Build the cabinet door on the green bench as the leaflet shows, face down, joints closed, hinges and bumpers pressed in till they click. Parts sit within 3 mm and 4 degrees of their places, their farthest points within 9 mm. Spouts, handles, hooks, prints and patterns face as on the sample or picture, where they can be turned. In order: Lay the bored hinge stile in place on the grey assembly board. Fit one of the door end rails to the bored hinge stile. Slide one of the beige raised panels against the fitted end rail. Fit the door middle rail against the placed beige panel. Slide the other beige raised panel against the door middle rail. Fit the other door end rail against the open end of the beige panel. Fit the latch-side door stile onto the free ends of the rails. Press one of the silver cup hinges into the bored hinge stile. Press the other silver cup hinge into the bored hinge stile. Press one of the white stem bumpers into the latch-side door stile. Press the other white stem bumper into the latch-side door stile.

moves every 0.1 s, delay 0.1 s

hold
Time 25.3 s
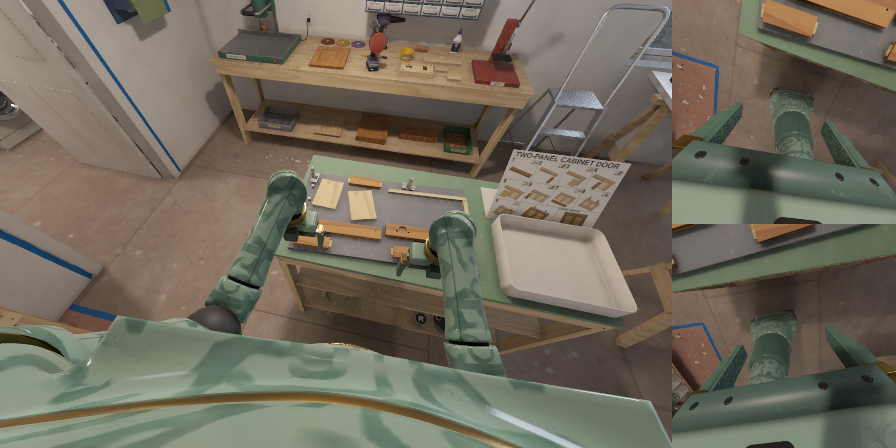C556 R561654318499600500599501486110e561610246 L479647338499600500599501486110e454607272 E508556

Re506500500
Re514500500
Re519500500
hold
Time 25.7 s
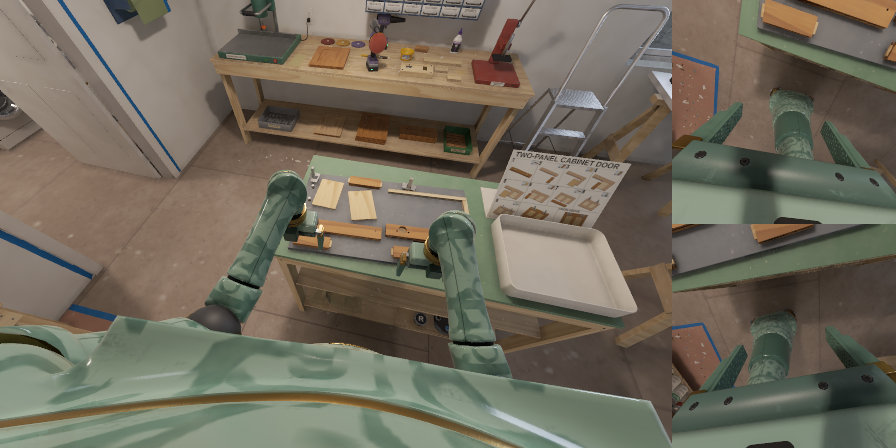C556 R561654318499600500599501486110e565610246 L479648338499600500599501486110e454607272 E508556

hold
hold
hold
B501500500
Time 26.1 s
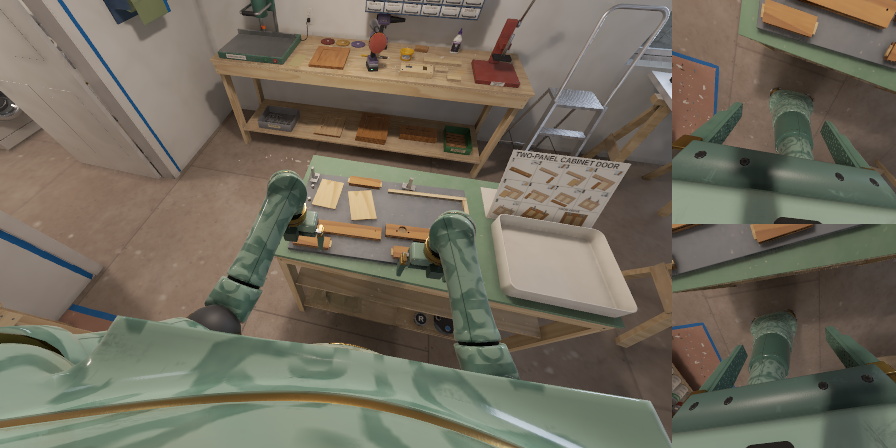C556 R561654318499600500599501486110e566610246 L479648338499600500599501486110e454607272 E508556

B504500500
B507500500
B511501499
L500500501 B515501499
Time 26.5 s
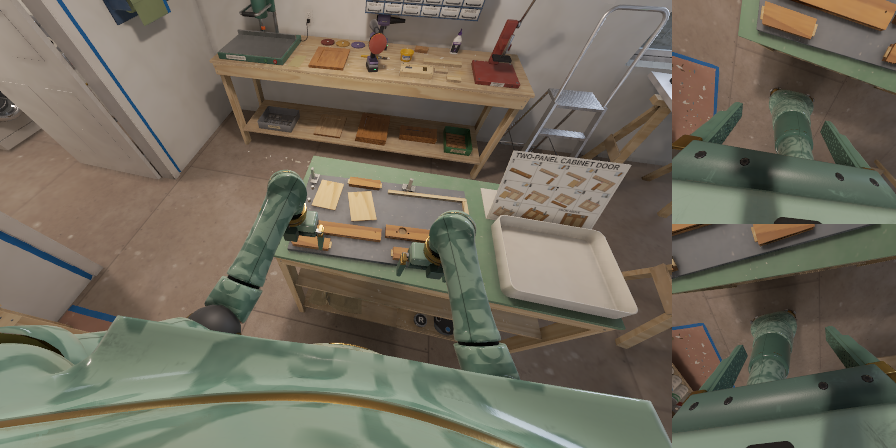C556 R561654318499600500599501486110e566610247 L479648338499600500599501486110e453607272 E508556

B518501499
B521501499
B523501499
B526501499
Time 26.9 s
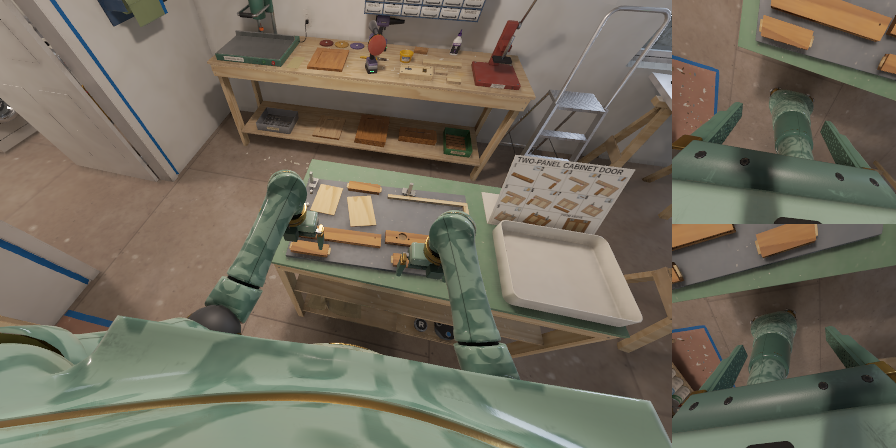C556 R561654318499600500599501486110e566610246 L479648338499600500599501486110e454607272 E508556

B528501499
B530501499
B531501499
B532501499
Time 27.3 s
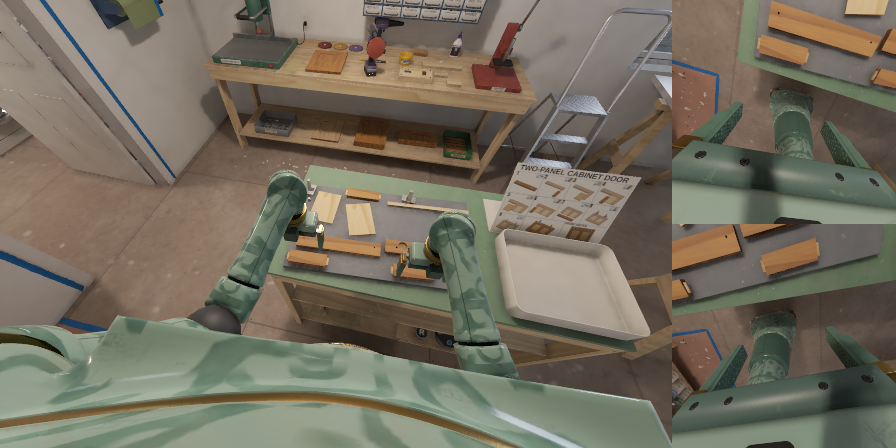C556 R561654318499600500599501486110e566610246 L479648338499600500599501486110e454607272 E508556

B533502498
B533502498
B532501498
B531501499
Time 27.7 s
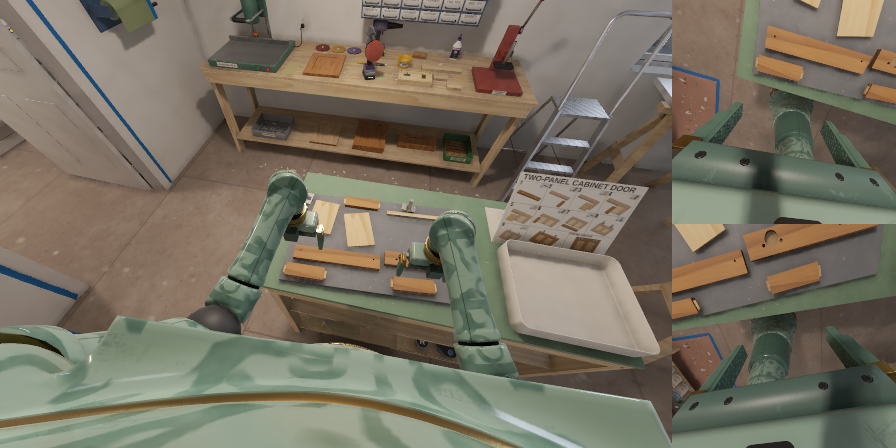C556 R561654318499600500599501486110e566610246 L479648338499600500599501486110e454607272 E508556

B530501499
B529501499
B527501499
B525501499
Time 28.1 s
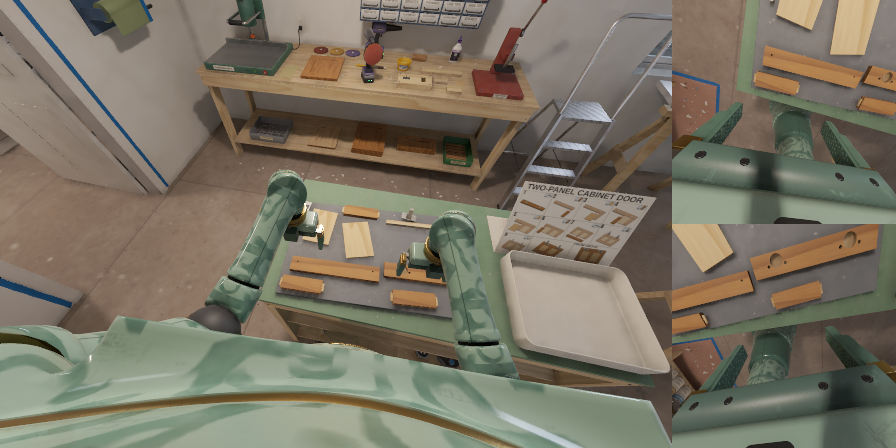C556 R561654318499600500599501486110e566610246 L479648338499600500599501486110e453607272 E508556

B522501499
R500499499 B519501499
B516501499
B513501499
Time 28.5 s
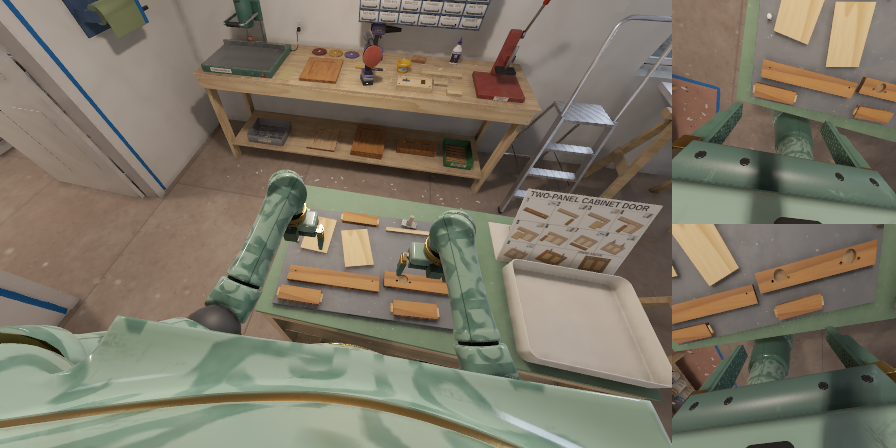C556 R561654318499600500599501486110e566610246 L479648338499600500599501486110e453607272 E508556

B509500500
B505500500
hold
hold
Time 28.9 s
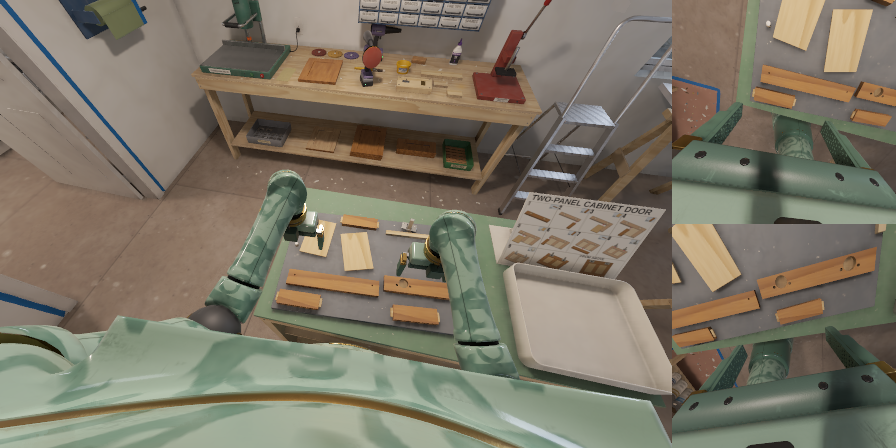C556 R561654318499600500599501486110e566610246 L479648338499600500599501486110e453607272 E508556

hold
hold
hold
hold
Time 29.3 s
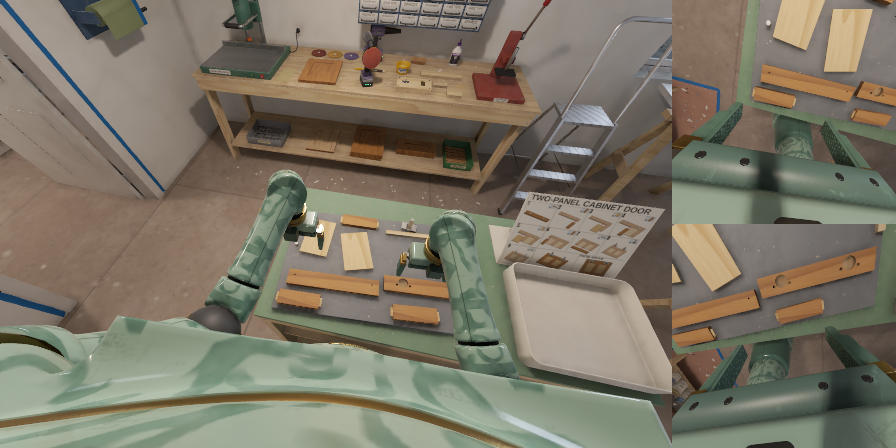C556 R561654318499600500599501486110e566610246 L479648338499600500599501486110e454607272 E508556

E492491
E477475
E465462
E467464
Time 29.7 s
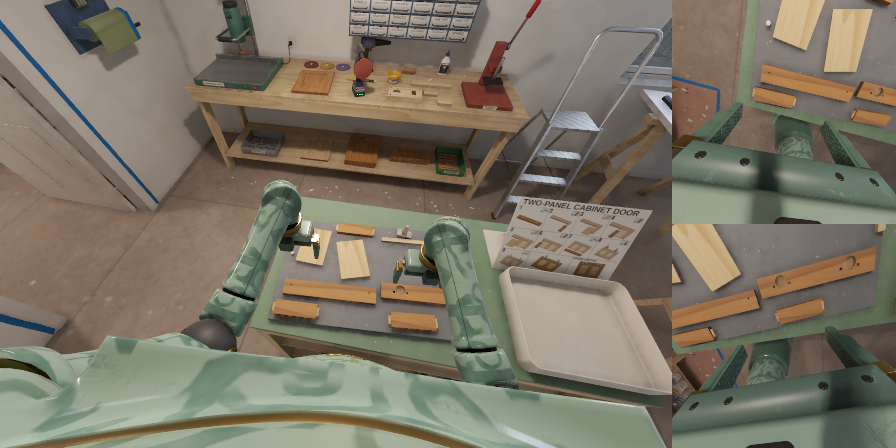C551 R555655320499600500600501493110e565611249 L472649335499600500600501493110e451608267 E504551

hold
hold
hold
hold
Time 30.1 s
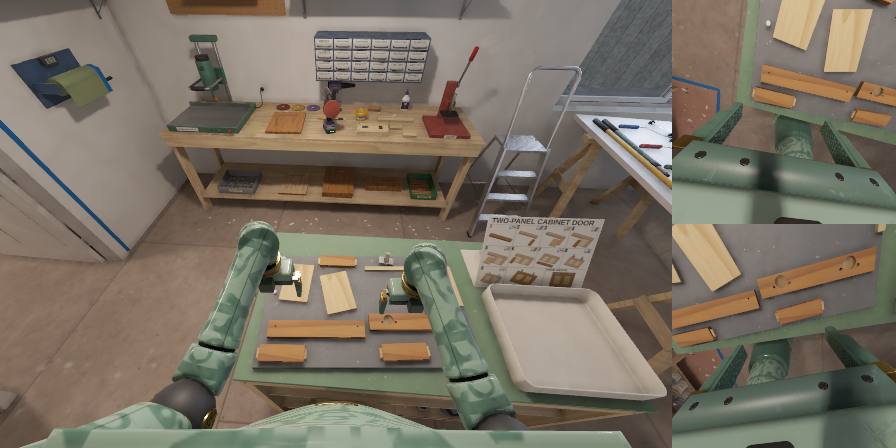C547 R549657322499600500600501500110e564613252 L464650330499600500600501501110e449609262 E500547

hold
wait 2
Le490499503
Le474498507
Le463495511
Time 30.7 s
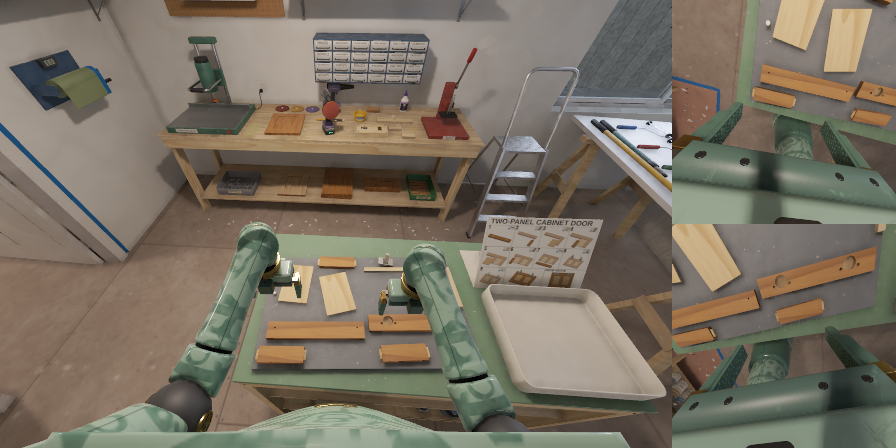C547 R549657322499600500600501500110e564613252 L464650330499600500600501501110e444609263 E500547

Le460491514
Le460487517
Le461483518
Le463480520
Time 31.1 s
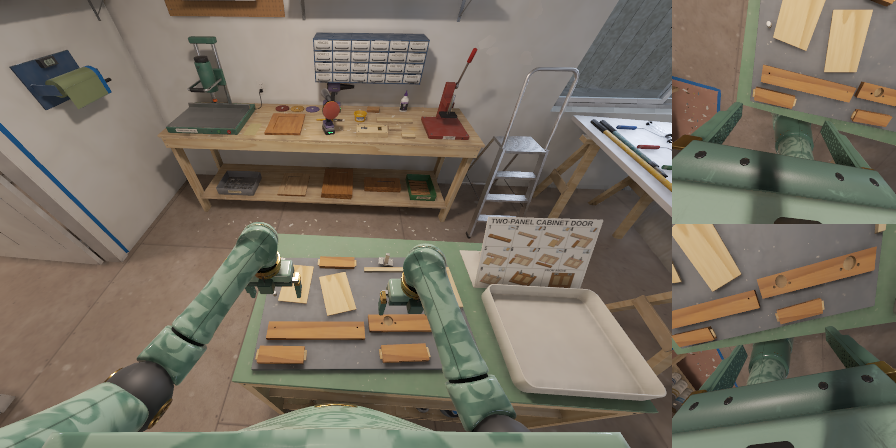C547 R549657322499600500600501500110e564613252 L464650330499600500600501500110e428604269 E500547

Le467477521
Le470475521
L499499500e474473521
Le477472521
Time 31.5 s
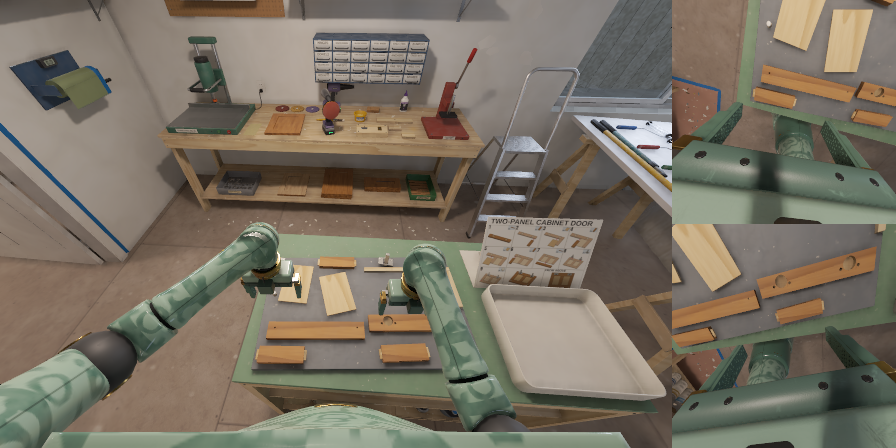C547 R549657322499600500600501500110e564613252 L464650330499600500600501500110e416594278 E500547

Le481471522
Le485471521
Le488470520
R500499500e512499503 L499499500e493478515
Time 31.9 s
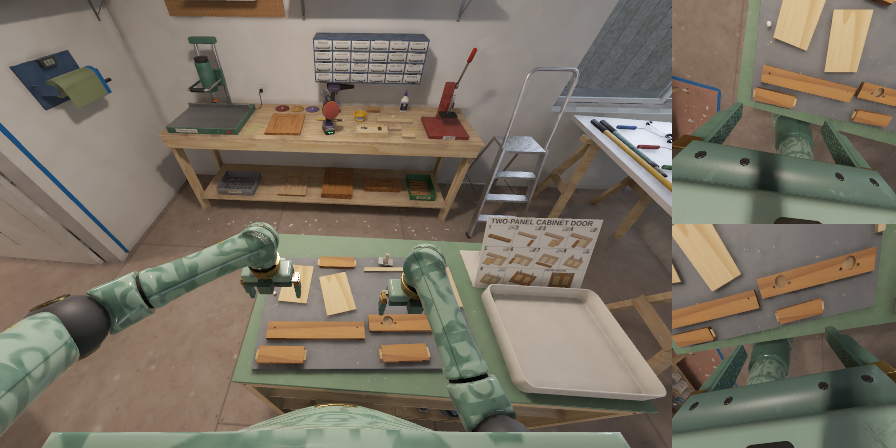C547 R549657322499600500600501500110e564613252 L464650330499600500600501500110e409583286 E500547

Re529498507 Le497490507
R500499501e541495512
Re544491515 L501499499500500500500
Re543487517
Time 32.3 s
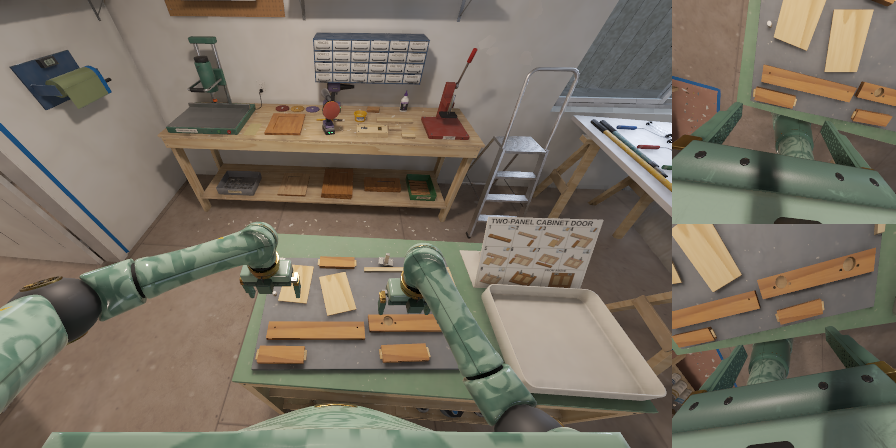C547 R548656322500600500600500500110e578610257 L464650330500600500600500500110e408580288 E500547

R500500500500500501500e541483519
Re538480521 L500500500
R500499500e535477522
Re531476523
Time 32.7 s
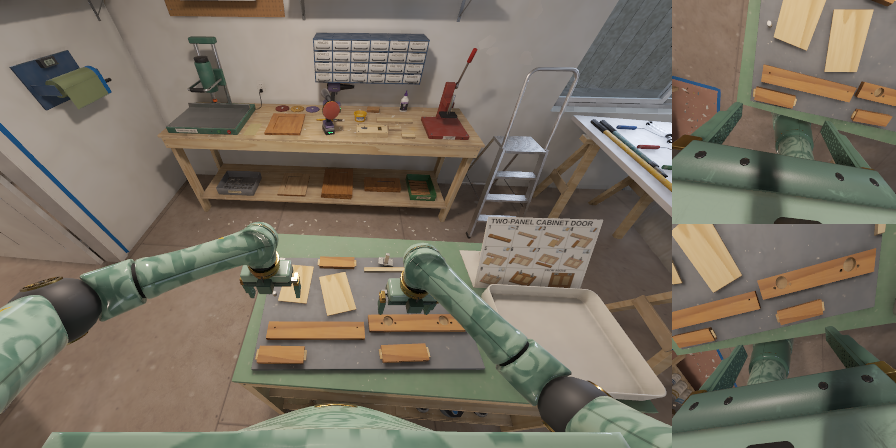C547 R548657322499600500600501500110e594603265 L464650330500600500600500500110e408580288 E500547

Re527474524
Re524473524
R499499501e520471524
Re516471524
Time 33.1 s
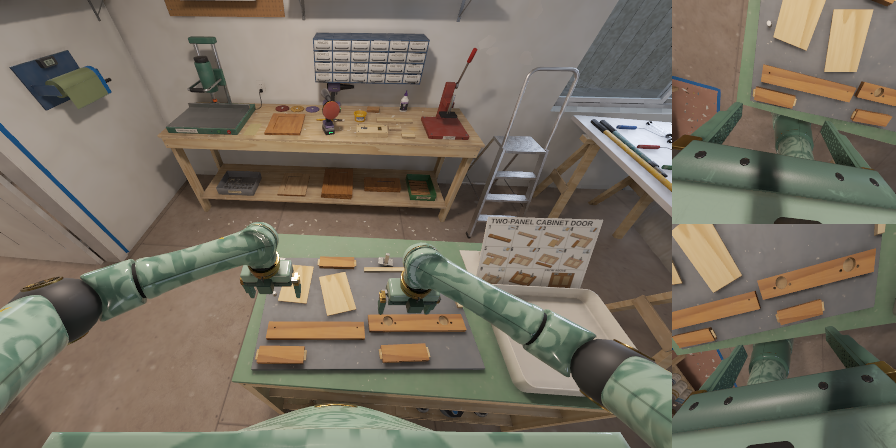C547 R548657322499600500600501500110e603592275 L464650330500600500600500500110e408580288 E500547

Re513471523
Re510471522
Re507471522
R501497500500499500500e505473520 L500497499
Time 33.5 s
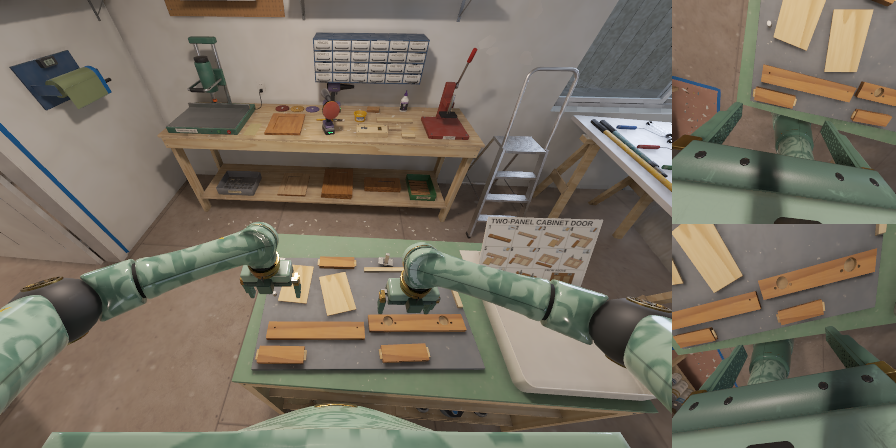C547 R549657322499600500600501500110e607580285 L464650330500600500600500500110e408580288 E500547

R502491501500495500500e506479512 L500491499
R505480503500490500500 L499480500
R509466505500483500500 L499464500
R514454508500477500500 L500451499
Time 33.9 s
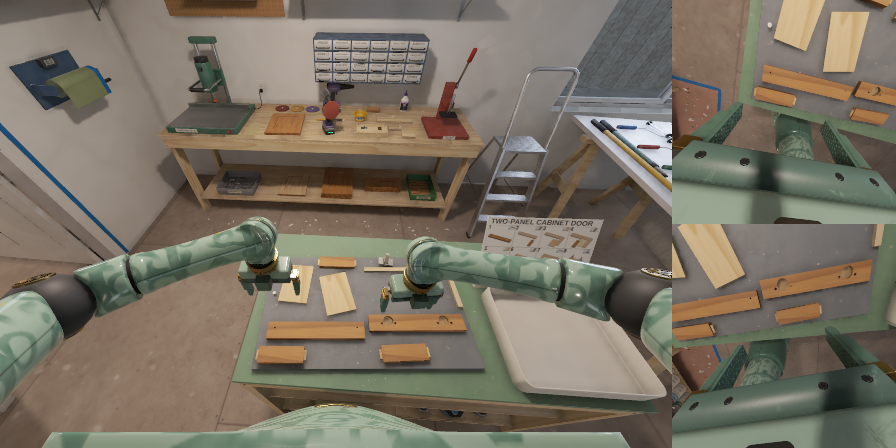C547 R551649324499600500599501514110e611571288 L464642330500600500600500500110e406576289 E500547

R517446510500473500500 L501442499
R518442510500471500500 L500439500
R518441510500470499500 L500437500
R517441510500470499500 L500437499
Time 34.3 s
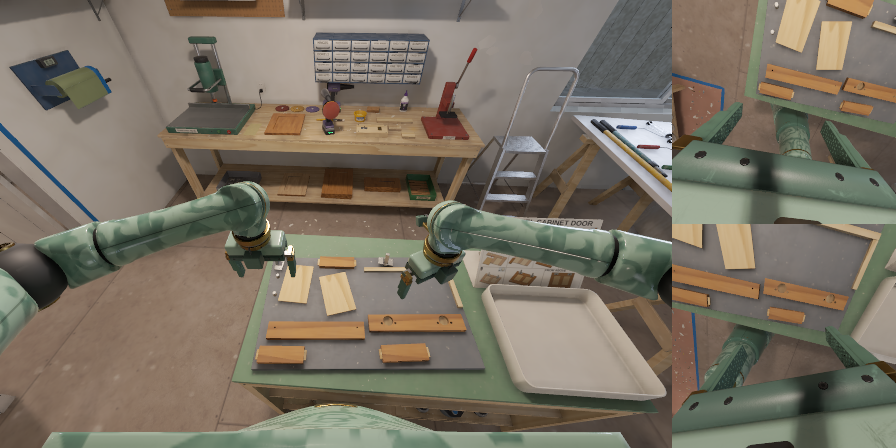C547 R558626328499600501586501552110e618559288 L464617331500600501600500500110e402563294 E500547

R517441511499470499500 L500437499
R518441511499470499500 L500437499
R518441511500470499500 L500437500
R518440510500470499500 L500437500
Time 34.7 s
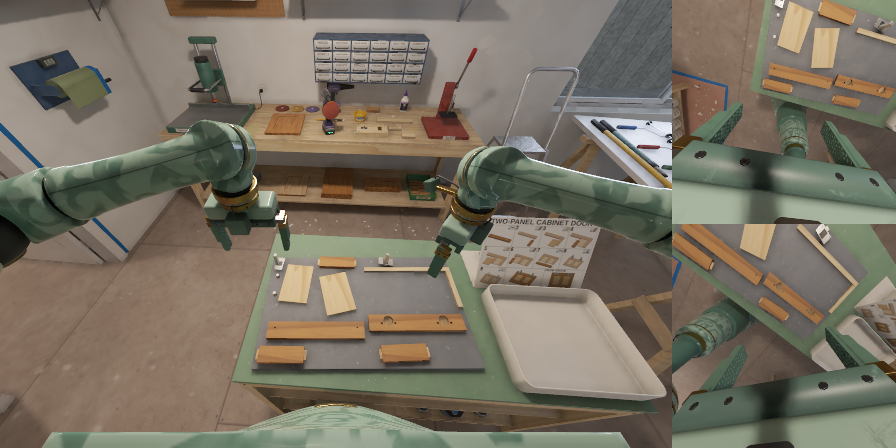C547 R565602333499600500556500583110e623547287 L464592330500600501600500500110e400545298 E500547

R518440510500470499500 L500440499
R518442510500471499500 L500448499
R516446510499473499500 L500463499
R514453509499477499500 L500477499
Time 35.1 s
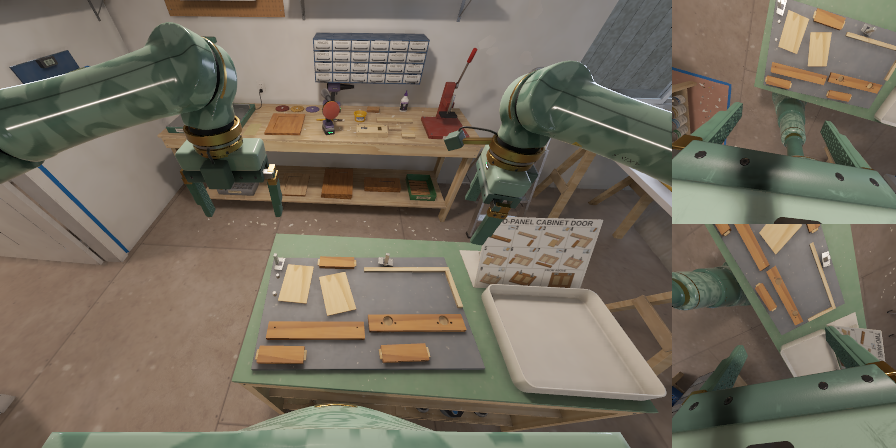C547 R573578337500600500517500599110e624536287 L464570330500600500600500500110e401529299 E500547

R510466506500483499500 L499490500
R506479503500489500500
R503491501 L500500500
R501497500
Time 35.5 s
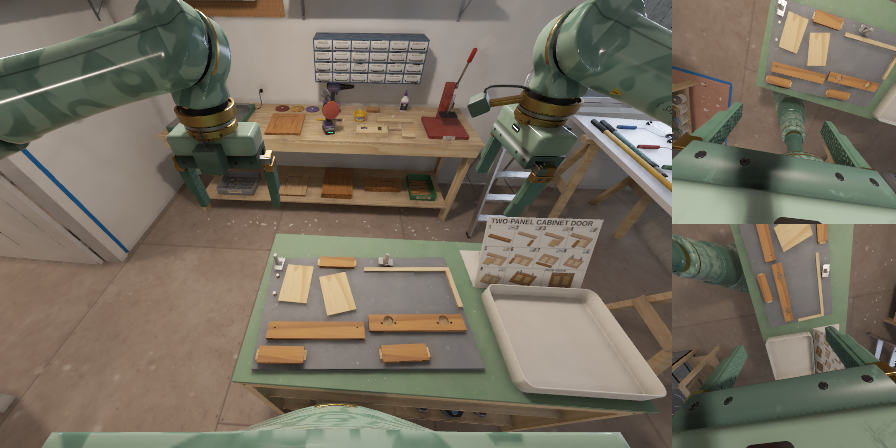C547 R576567339499600500499500600110e623531287 L464568330500600500600500500110e401527298 E500547

hold
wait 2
R500502499 L500502499
R500505499e500502499 L500505499e500502500
R500509500e500505499 L500509499e500501499
